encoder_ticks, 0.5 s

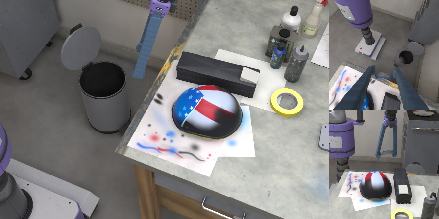R joints -45 43 95 8 56 23, 455 491 944, -25 -8 -97, -29 96 0, 94. Torso joints 223. Camera 939 -399 2094, -23 52 -82, 92 40 0
1538,2533,3131,2142,2683,2307,94,223

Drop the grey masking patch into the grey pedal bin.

1440,2543,3168,2179,2609,2369,91,223
